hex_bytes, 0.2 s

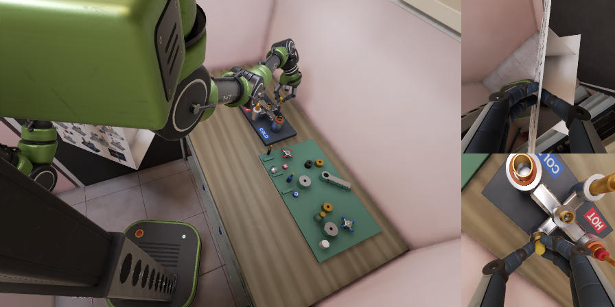R 301 702 808, -6 100 -1, -97 -6 25, 6, tips 0 -12 146, 12 11 146, -12 10 146. L -518 599 604, -29 96 -2, 37 13 92, 0, tips 0 7 144, 12 -6 146, -12 -7 146. Base. Camera 1671, 7 82 56, 100 -8 0

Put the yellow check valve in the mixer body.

800800800800800800E918007DD804800826805800825808800800800800800800FFF800800800800800800800800800800800800
